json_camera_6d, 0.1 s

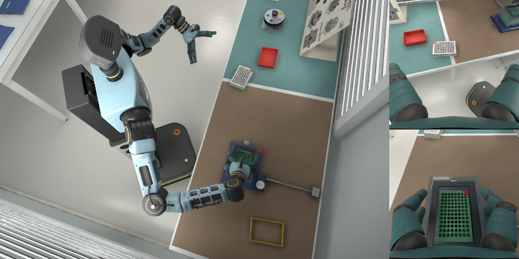R 218 130 1127, 30 -45 84, 95 23 -22, 96, tips 19 -56 131, 19 56 131, -19 66 128, -19 -66 128. L 52 -398 1244, 70 58 42, -52 82 -25, 112, tips 19 95 113, 19 -95 113, -19 -92 115, -19 93 114. Base. Camera 1218, -12 -36 -93
{"right": {"position": [0.218, 0.130, 1.127], "rotation": [0.098, -0.862, -0.497, 0.947, 0.234, -0.218], "gripper": 0.096, "thumb": [0.019, -0.056, 0.131], "index": [0.019, 0.056, 0.131], "middle": [-0.019, 0.066, 0.128], "ring": [-0.019, -0.066, 0.128]}, "left": {"position": [0.052, -0.398, 1.244], "rotation": [0.488, 0.042, -0.872, -0.521, 0.815, -0.253], "gripper": 0.112, "thumb": [0.019, 0.095, 0.113], "index": [0.019, -0.095, 0.113], "middle": [-0.019, -0.092, 0.115], "ring": [-0.019, 0.093, 0.114]}, "base": [0.000, 0.000, 0.000]}

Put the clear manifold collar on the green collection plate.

{"right": {"position": [0.219, 0.135, 1.142], "rotation": [0.101, -0.863, -0.495, 0.947, 0.235, -0.217], "gripper": 0.096, "thumb": [0.019, -0.056, 0.131], "index": [0.019, 0.056, 0.131], "middle": [-0.019, 0.013, 0.129], "ring": [-0.019, -0.013, 0.129]}, "left": {"position": [0.052, -0.399, 1.244], "rotation": [0.488, 0.041, -0.872, -0.521, 0.815, -0.253], "gripper": 0.112, "thumb": [0.019, 0.094, 0.112], "index": [0.019, -0.095, 0.113], "middle": [-0.019, -0.094, 0.113], "ring": [-0.019, 0.095, 0.112]}, "base": [0.000, 0.000, 0.000]}
